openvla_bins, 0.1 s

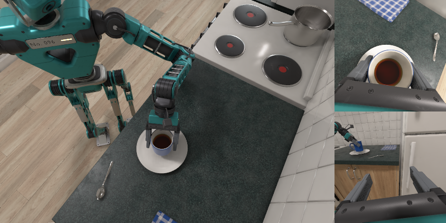R -654 159 662, 90 43 -6, -39 76 -52, 94. L -20 118 702, -8 91 41, -99 -10 3, 84. Camera 775, 1 -44 -90

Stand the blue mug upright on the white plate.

128 128 128 128 128 128 255 128 130 130 128 128 128 201
